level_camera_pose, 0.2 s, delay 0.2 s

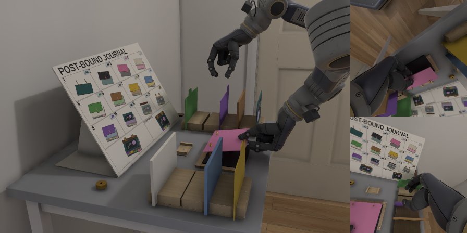R 132 223 983, -19 94 -28, -82 1 58, 26, tips 15 26 124, 23 68 125, 6 67 125, -10 40 66, -21 39 59. L 170 361 800, -93 23 30, -25 -97 -3, 0, tips 15 -39 124, 24 -49 125, 6 -52 125, -10 -43 56, -22 -42 51. Base. Camera 414, -1 34 94, 100 3 0
R533556496481594472418501558026t500500500i500500500m500500500r500500500l500500500 L543590450407523530475403497000t500500500i500500500m500500500r500500500l500500500 B500500500

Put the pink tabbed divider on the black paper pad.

L543591450410533529467406506000t500501500i500498500m500499500r500501500
